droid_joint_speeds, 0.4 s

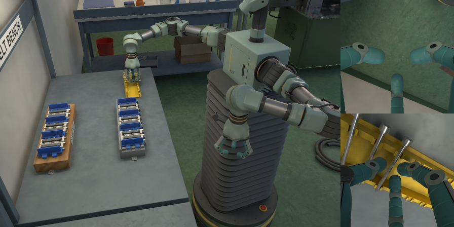R joints 92 65 -102 78 -116 95 84, 500 -502 49, 0 0 -100, 17 98 0, 17, tips 0 -25 147, 8 4 147, -15 5 149. L joints 122 79 -108 119 -121 123 -128, 360 418 192, 0 1 -100, -58 -81 -1, 36, tips 0 26 132, 23 -13 132, -22 -13 132. Torso joints 372. Base. Camera 847 1094 942, -28 -77 -58, -94 35 -1

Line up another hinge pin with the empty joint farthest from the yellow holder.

[-0.04, -0.01, 0.01, -0.01, 0.01, -0.04, 0.01, 0.88, 0.000, 0.000, 0.000, 0.000, 0.000, 0.000, 0.000, 0.000, 0.000, 0.00, 0.00, 0.00, 0.00, 0.00, 0.00, 0.00, 0.75, 0.000, 0.000, 0.000, 0.000, 0.000, 0.000, 0.000, 0.000, 0.000, 0.000, 0.000, 0.000, 0.000]
